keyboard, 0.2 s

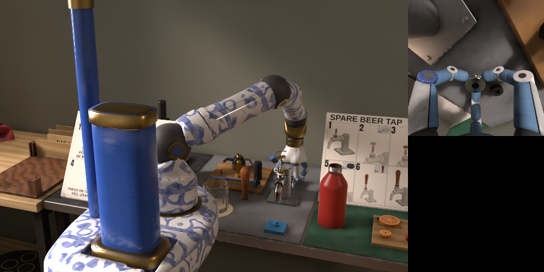R 305 778 1667, 0 100 0, -2 0 100, 28, tips 0 -23 132, 19 10 132, -19 11 132. Base. Camera 786, 0 34 94, 100 1 0

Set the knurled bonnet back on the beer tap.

> r15 x15
